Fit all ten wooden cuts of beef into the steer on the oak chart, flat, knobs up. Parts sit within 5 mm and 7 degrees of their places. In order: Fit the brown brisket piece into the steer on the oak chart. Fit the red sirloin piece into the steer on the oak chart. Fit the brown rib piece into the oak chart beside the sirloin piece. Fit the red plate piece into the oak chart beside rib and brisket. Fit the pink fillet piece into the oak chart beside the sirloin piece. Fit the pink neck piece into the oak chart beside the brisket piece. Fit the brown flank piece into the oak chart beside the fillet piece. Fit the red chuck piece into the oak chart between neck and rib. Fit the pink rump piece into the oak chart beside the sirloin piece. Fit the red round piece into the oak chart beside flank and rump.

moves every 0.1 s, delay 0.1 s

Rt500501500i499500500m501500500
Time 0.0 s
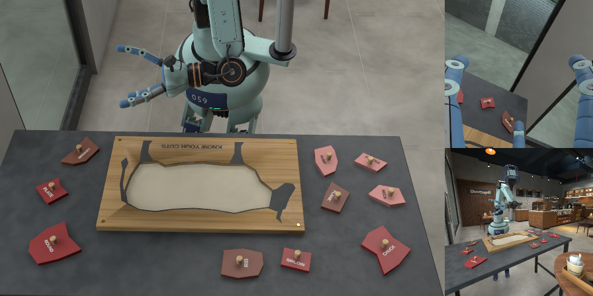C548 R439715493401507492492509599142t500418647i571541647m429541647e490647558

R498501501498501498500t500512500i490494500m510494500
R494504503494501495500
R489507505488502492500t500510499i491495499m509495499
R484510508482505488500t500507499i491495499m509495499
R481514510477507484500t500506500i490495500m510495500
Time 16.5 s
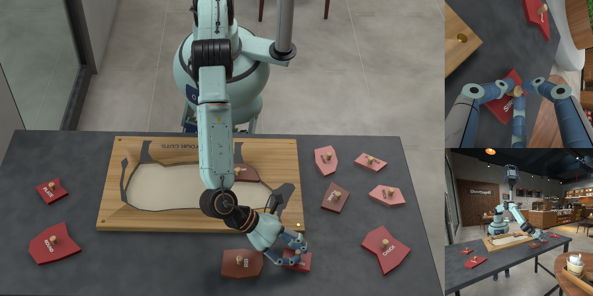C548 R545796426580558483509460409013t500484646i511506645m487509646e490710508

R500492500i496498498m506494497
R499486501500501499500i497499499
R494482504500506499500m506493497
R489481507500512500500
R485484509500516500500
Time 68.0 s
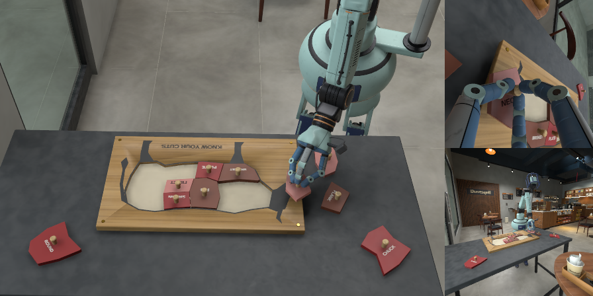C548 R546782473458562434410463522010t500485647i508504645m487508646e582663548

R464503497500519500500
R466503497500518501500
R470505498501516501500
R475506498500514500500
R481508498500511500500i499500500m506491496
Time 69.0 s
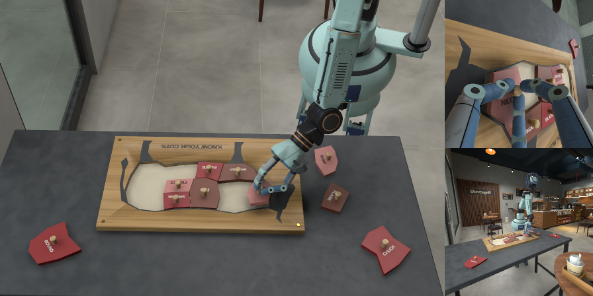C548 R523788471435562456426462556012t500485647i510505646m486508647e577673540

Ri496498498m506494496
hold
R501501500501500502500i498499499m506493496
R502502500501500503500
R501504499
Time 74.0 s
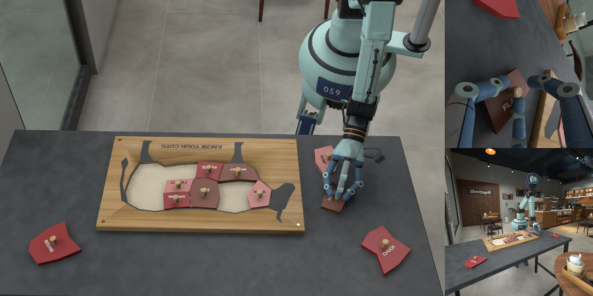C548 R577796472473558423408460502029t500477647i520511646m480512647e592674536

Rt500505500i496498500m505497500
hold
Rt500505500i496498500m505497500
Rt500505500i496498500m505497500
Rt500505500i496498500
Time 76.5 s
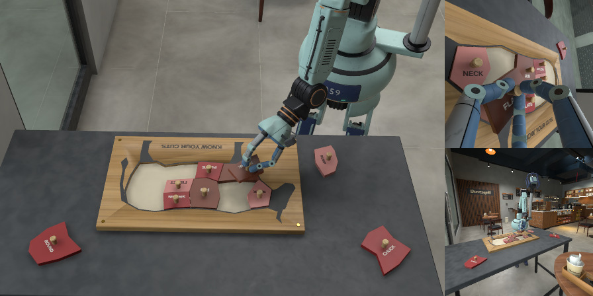C548 R512779485436558450424461552011t500484647i509505644m487508647e573664550

R449502509500513501500
R449503509500513500500
R450504509500514500500
R452505509500513501500
R456507508500512501500t500508496i500499500m507490495
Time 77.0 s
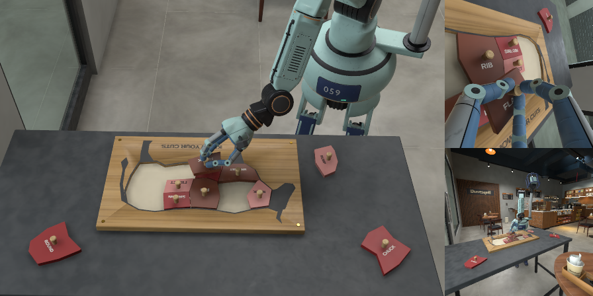C548 R484781490425558468440461570011t500484647i509505644m487508647e562671549

R464510507500510500500
R474513505500507500500
R484514503500505501500
R493512501
R499508500
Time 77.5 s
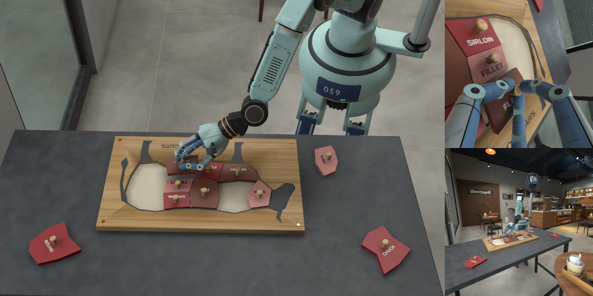C548 R469787493421558479451461578011t500484647i509505644m487508647e554681546

R501504500
hold
hold
R500501500499500501500
R501502501497499503500
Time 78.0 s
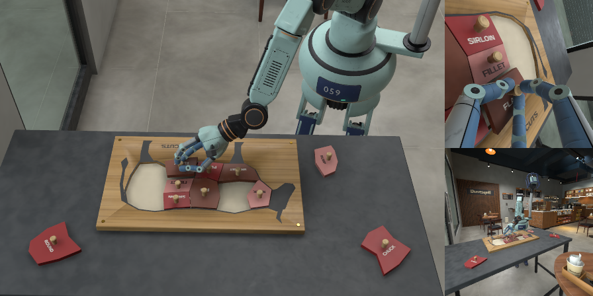C548 R469789493421557479451460578011t500484647i509505644m487508647e553683545

R502503501496499503500
R501504500
R500505500
R500505500
R500504500
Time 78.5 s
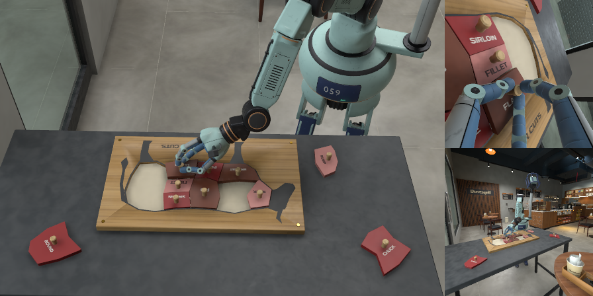C548 R469791493419554477452462579011t500484647i509505644m487508647e552685544

R500504500
R500504500
R500504500
R500503500
R500503500
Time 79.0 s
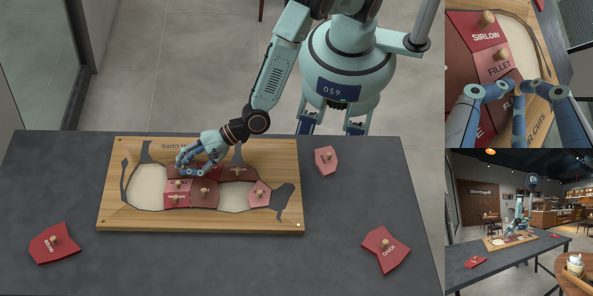C548 R469793493419554477452462579011t500484647i509505644m487508647e552686544

hold
hold
Rt500506497i500500499m505493496
R500500500t500502499i500500499m502498499
R500499500t500499500i501500500m499501500
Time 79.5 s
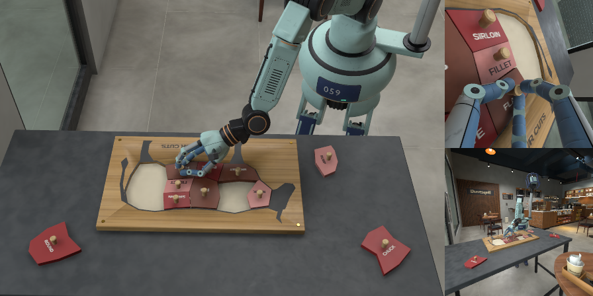C548 R469794493419554477452462579012t500484647i510505644m487508647e552687544

R500497500t500497500i503502501m497501500
R500492500t500495500i505503501m496502500
R502486500t500493499i507505501m493503499
R509481496t500496500i507504502m495502500
R520479491500499500500m497501500
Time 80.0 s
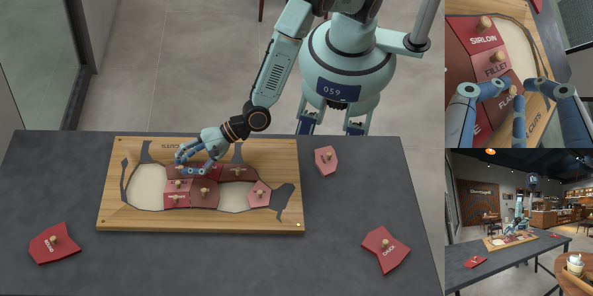C548 R470789493419554477452462579025t500477647i515509645m482511647e553684545

R533483486i503502501
R542489482501498500500
R547494479i501501500
R547495479501499499500
R547497479501498499500
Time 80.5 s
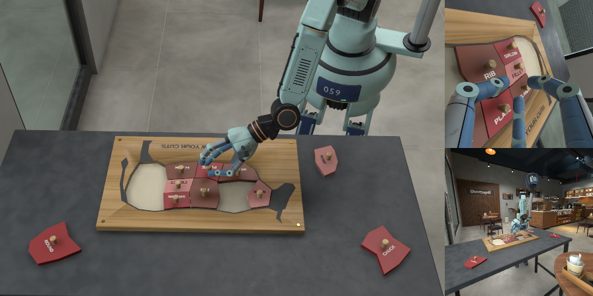C548 R493782483420555475449461577029t500477647i519511646m480511647e567676542

R547497479
R548498479500498500500
R548499479501498499500
R547499480501498499500
R547499479
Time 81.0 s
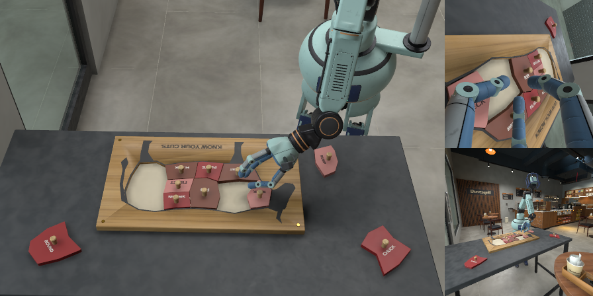C548 R517781473421555472446461575030t500477647i519511646m480511647e578674539

R548500479500498499500
R548500479501498499500
R547500479501498500500
R547500479501498500500
R547500480
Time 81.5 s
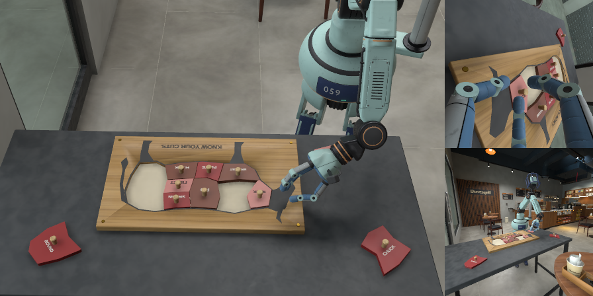C548 R543780461423556470443460572030t500477647i519511646m480511647e592676534

R547501480500498499500
R548501479500498499500
R547502479501498499500
R547502479501498500500
R547503480501498500500
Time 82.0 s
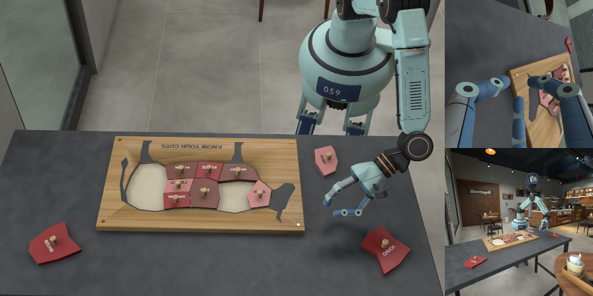C548 R570781450424557469441460570030t500477647i519511646m480511647e605682530

R547504480500498499500
R547504480500498499500
R543505481500498500500
R538507483500498500500
R531509486500498500500
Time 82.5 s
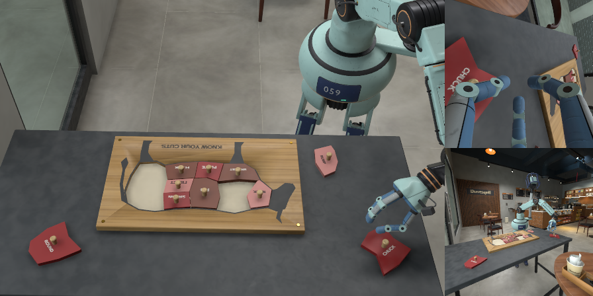C548 R595783439425558467439460568030t500477647i519511646m480511647e618693526

R524509489
R514509493500499500500
R507508497
R503505499
hold
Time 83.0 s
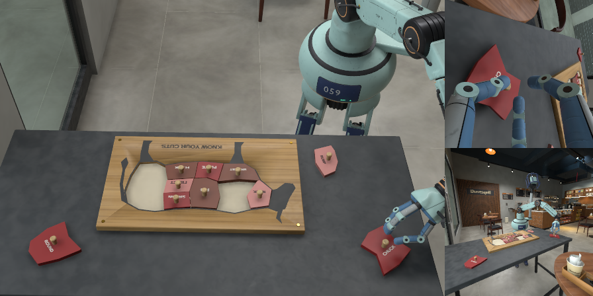C548 R604788435426558466437459566030t500477647i519511646m480511647e625702524

hold
hold
R496503498
R493507497
R493512497
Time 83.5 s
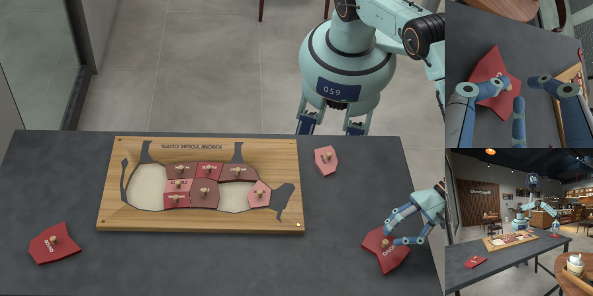C548 R603790434426558466437459567030t500477647i519511646m480511647e624704523

R496516497
R498515498
R499510499
hold
hold
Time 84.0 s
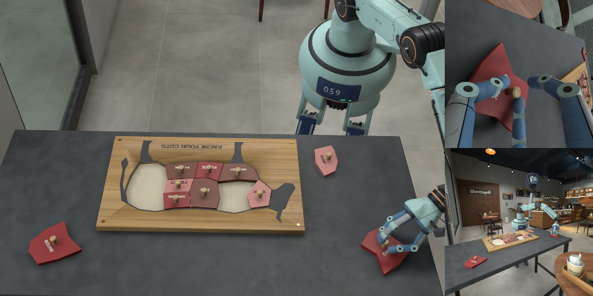C548 R601796433426558466437459567030t500477647i519511646m480511647e624708521

hold
Rt500506500i496498500m505497500
hold
Rt500506499i496497500m505497499
Rt500506499i496497500m505497499
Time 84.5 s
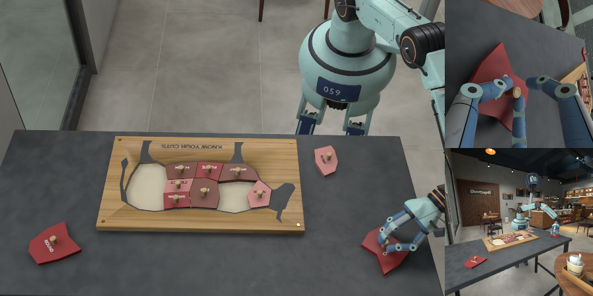C548 R601796433426558466437459566021t500482647i516510647m484509647e624708522

Rt500504500i496497500m502499500
Rt500501499i499499499m502499499
Rt500504497i496498497m507495496
Rt500506497i494497496m509494495
R500496500
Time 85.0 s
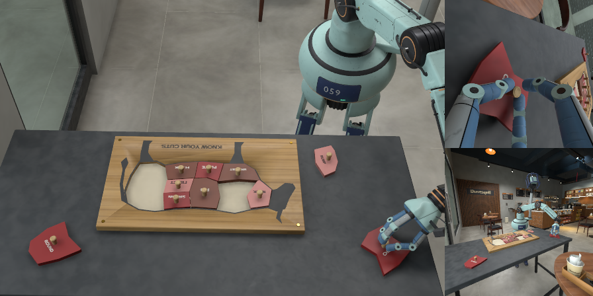C548 R601796433426558466437459566014t500484646i512506645m486509646e624708522

R500489501
R500479501500499500500m506493496
R500467501500498500500
R500457504500496500500t500506497
R499451508500492500500
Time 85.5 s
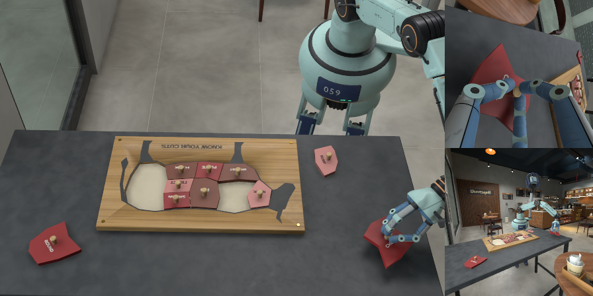C548 R601784434427558464436460565011t500485646i508505643m487509646e623701524

R498456510500487500500
R497467512500483500500m505492497
R497480514500482500500
R497490514500482500500
R497496514500481500500
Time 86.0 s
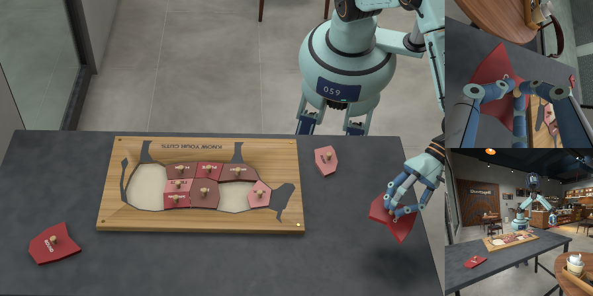C548 R601766439440557444420460544011t500485646i508505643m487509646e617675536

R497499514500481500500
R497500513500482500500
R497501512500483500500
R498502511500485500500
R498503509500488499500
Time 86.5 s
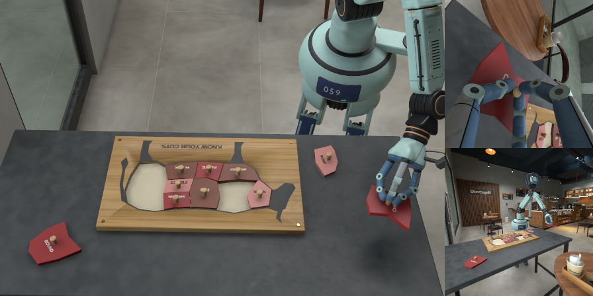C548 R600766446462557427410460515011t500485646i508505643m486509646e609664545

R498503506500491499500
R499503504500494500500
R500502502500497500500
hold
hold
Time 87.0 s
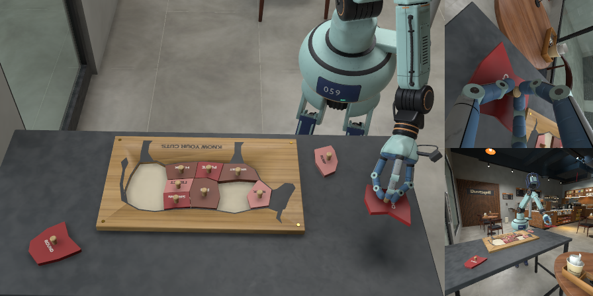C548 R599768449472557423408460504011t500485646i508505643m486509646e605661547

hold
B501498500
B502495500
B503492500
B505489500
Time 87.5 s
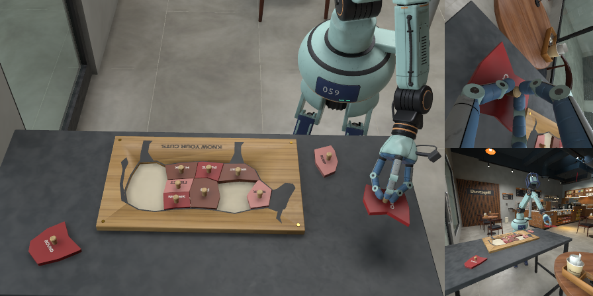C548 R598768449472557423408460504011t500485646i508505643m486509646e604661547

B507486500
B508483500
B509480500
B510477500
B511475500
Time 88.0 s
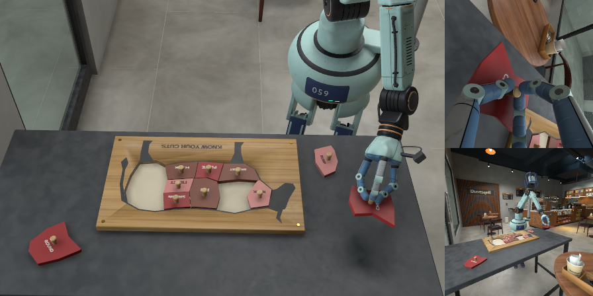C548 R588768448472557423408460504011t500485646i508505643m486509646e595661546

Rm505492496 B512472500
B514470501
B515468501
B515467500
B515465500
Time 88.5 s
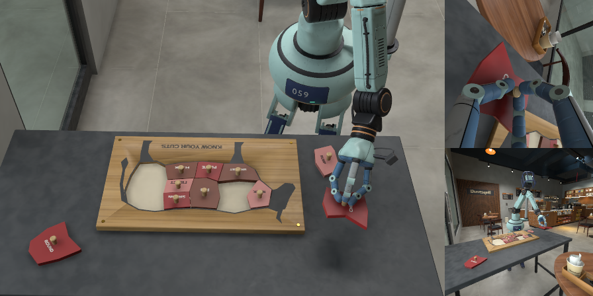C548 R571768446472557423408460504011t500485646i508504643m486508646e578661545

B516464500
B517463500
B517462500
B517461500
B518461501
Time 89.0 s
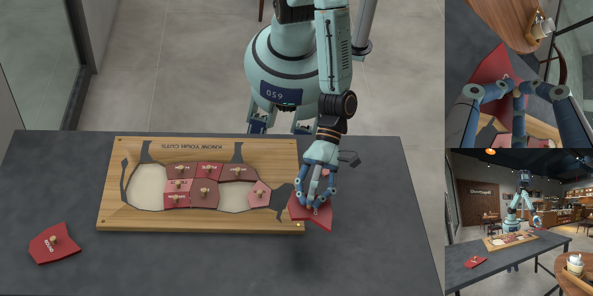C548 R548768444472557423408460504011t500485646i508504643m486508646e556661543

B518461501
B517461500
B517462500
B517463500
B516464500
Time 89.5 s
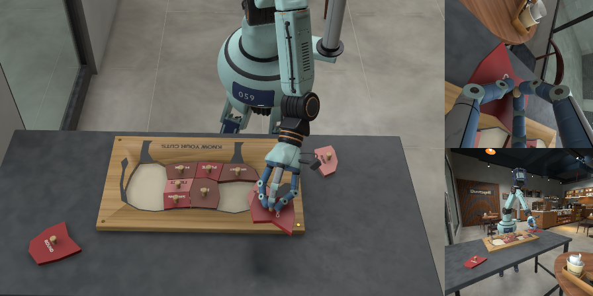C548 R523767442472557423408461504011t500485646i508504643m486508646e528661541

B515465500
B515467500
B514469500
B513471501
B512473501
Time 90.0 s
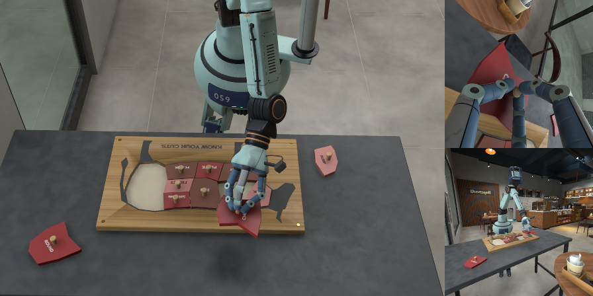C548 R505768440472558423408461504011t500485646i508504643m486508646e512661539

B511476500
B510479500
B509481500
B507484500
B505487500
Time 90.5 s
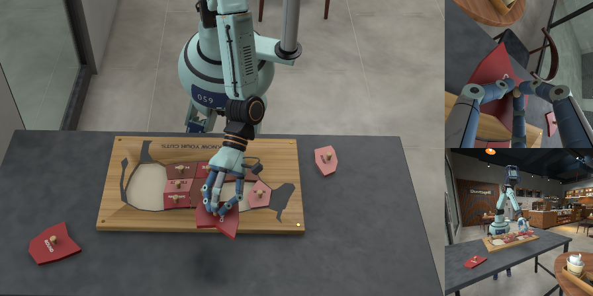C548 R491768439472558423408461504011t500485646i508504643m486508646e496661538

B504490500
B503493500
B502496500
hold
hold
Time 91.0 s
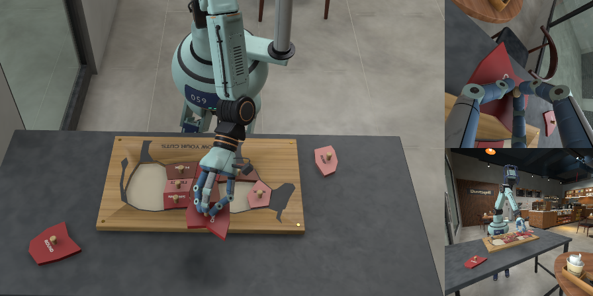C548 R488768439472557423408461504011t500485646i508504643m486508646e493661538

hold
R501498502500498500500
R501496504500495500500
R502496506500491500500
R504497508500488500500
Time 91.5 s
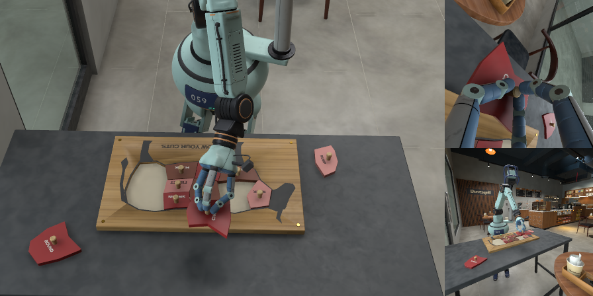C548 R488766440476557422408460499011t500485646i507504643m486508646e492660539

R505497510499485500500
R506498512499482500500
R506499513500481499500
R506500513500481499500
R506499513500482500500
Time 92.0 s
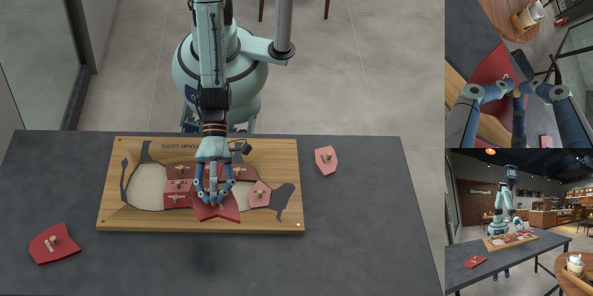C548 R492765446502557418413461471011t500485646i507504643m486508646e487656543

R506499513500481500500
R506500513500481500500
R506500512500481500500
R506499511500481500500
R506499511500481499500
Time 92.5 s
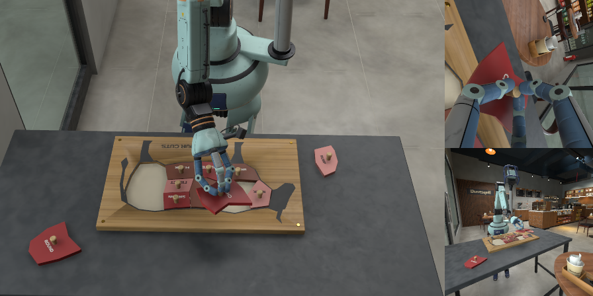C548 R496765453529556423428460443011t500485646i507504643m486508646e481655546

R506500512500481499500
R506501512500481500500
R506502511500481500500
R506503511500481499500
R506504512500481499500
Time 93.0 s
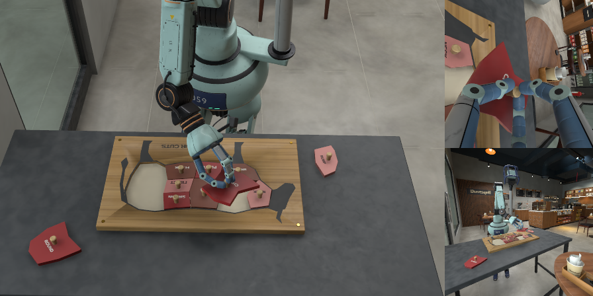C548 R500765460555556438452460422011t500485646i507504643m486508646e475656545

R506504512500481500500
R506507511500482500500
R506509511500482500500
R506513511500481500500
R506516511500481500500
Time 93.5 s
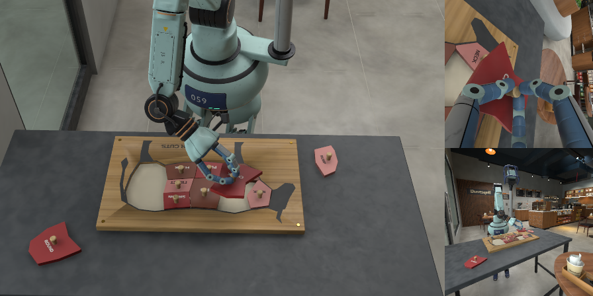C548 R504769467573556460481460410011t500485646i507504643m486508646e471661540

R506523510500483499500
R506529508500486499500
R504530505500490500500
R502527503500495500500
R501519502500498500500
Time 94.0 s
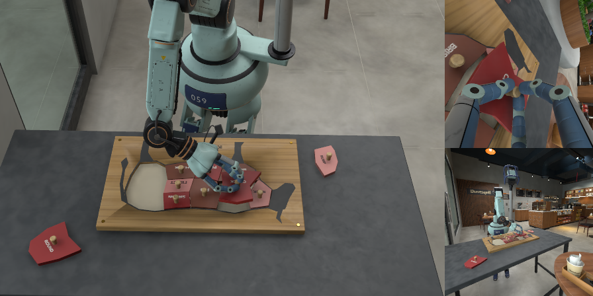C548 R507783472581555480505460408011t500485646i507504643m486508646e468673529

R500512500
R500506500
R500502500
hold
hold
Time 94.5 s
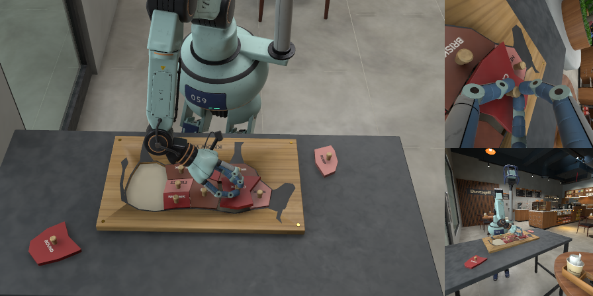C548 R507788472581555481505460408011t500485646i507504643m486508646e467677526

R497501499501498503500
R494502498502497504500
R495501499501498503500
hold
R500500500
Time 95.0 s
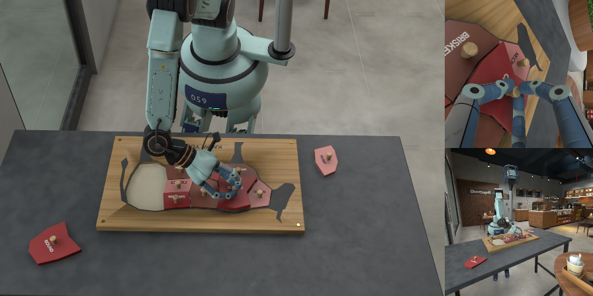C548 R506789472579559484510462408011t500485646i507504643m486508646e467677526

Rm504493497
hold
R500500500500500501500
hold
R501501500
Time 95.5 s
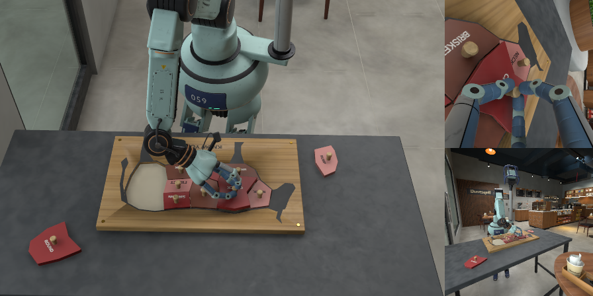C548 R506789472579559484510462408011t500485646i507504643m485508646e468677526

R500502500501500500500
R500503500
R500503500
R500504500
R500504500
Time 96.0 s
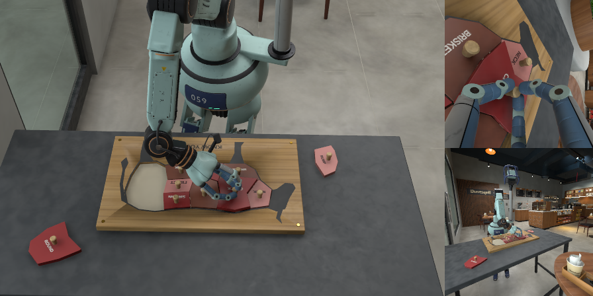C548 R506790472579560485510463408011t500485646i507504643m485508646e467678525

R500504500
R500503500m506493496
R500500500
R500498500
hold
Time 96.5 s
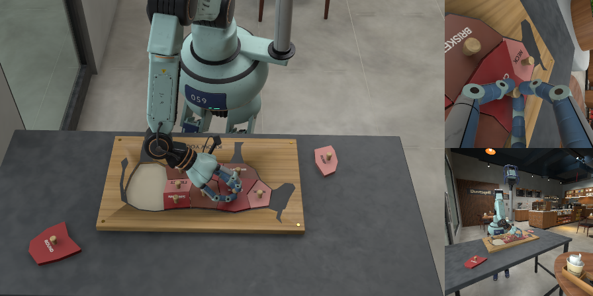C548 R506791472579560485510463408011t500485646i507504643m485508646e467679525

hold
hold
hold
R500493500
R500488500499500500500
